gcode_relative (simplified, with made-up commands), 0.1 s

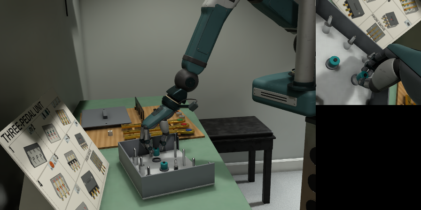R 178 549 831, 0 0 -100, 24 97 0, 13, tips 15 31 124, 23 60 126, 7 58 125. Base. Camera -758 1020 1261, 86 -44 -27, -47 -88 -4

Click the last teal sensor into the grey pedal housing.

G91 G1 X-0.3 Y-0.3 Z-1.1 A0.2 B0.0 C0.1 S0.0
